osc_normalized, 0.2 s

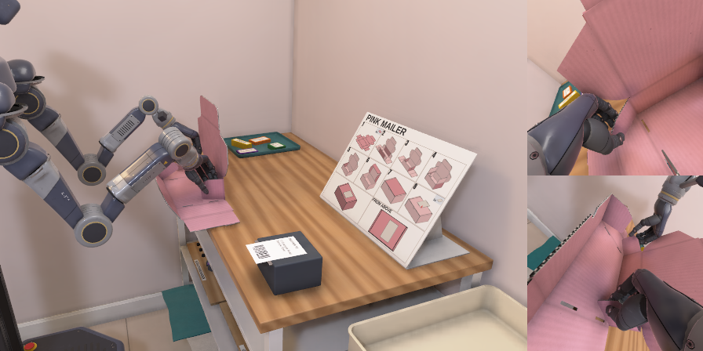R 562 -56 888, 45 -7 -89, 16 99 1, 0, tips 18 35 123, 21 47 125, 5 44 124, -12 47 122, -27 49 110. L 572 191 907, 7 -16 -98, -100 -1 -7, 18, tips 15 -31 124, 21 -64 126, 4 -63 125, -12 -63 122, -27 -65 109. Base. Camera 300 -1234 1419, 33 86 -38, 93 -36 0

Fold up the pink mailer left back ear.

[0.000, 0.000, 0.000, 0.000, 0.000, 0.000, 1.00, 0.000, 0.000, 0.000, 0.000, 0.000, 0.000, 0.000, 0.000, 0.000, 0.000, 0.000, 0.000, 0.000, 0.000, 0.000, -0.093, -0.121, 0.009, 0.156, 0.024, -0.007, 0.65, 0.000, 0.000, 0.000, 0.000, 0.000, 0.000, 0.000, 0.000, 0.000, 0.000, 0.000, 0.000, 0.000, 0.000, 0.000, 0.000, 0.000, 0.000]
